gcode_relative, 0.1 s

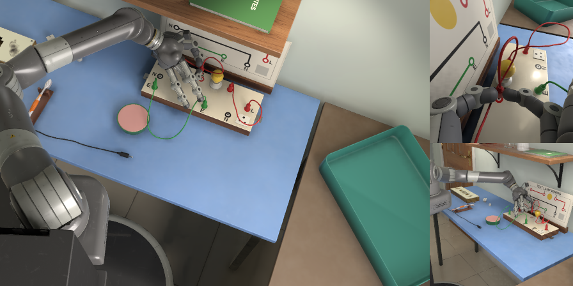R 603 -335 92, -11 -79 -60, -99 11 3, 7, tips 0 -18 157, 30 122 159, 0 12 160, -30 126 155. Base. Camera -256 -244 1410, 42 -9 -90, 1 -99 11

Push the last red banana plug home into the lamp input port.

G91 G1 X0.0 Y-0.4 Z-4.4 A0.0 B0.0 C0.0 S0.0
